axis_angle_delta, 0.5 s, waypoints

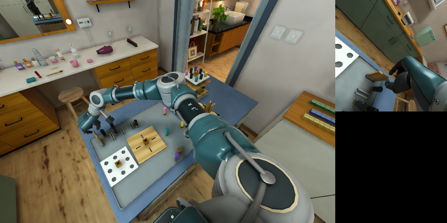R 674 13 142, 22 0 -97, 0 100 0, 10, tips 15 30 125, 15 64 125, 6 44 74, -10 40 66, -22 39 59. Base. Head -39 48. Camera 159 -53 714, 50 -42 -76, -63 -78 2

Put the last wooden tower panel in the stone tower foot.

position: -0.4 0.4 -0.5; rotation: -0.39 0.89 0.24 0.2; gripper: 0.9; thumb: 0.0 0.0 0.0; index: 0.0 0.0 0.0; middle: 0.0 -0.1 -0.1; ring: 0.0 0.0 0.0; little: 0.0 0.0 -0.1
base: 0.0 0.0 0.0
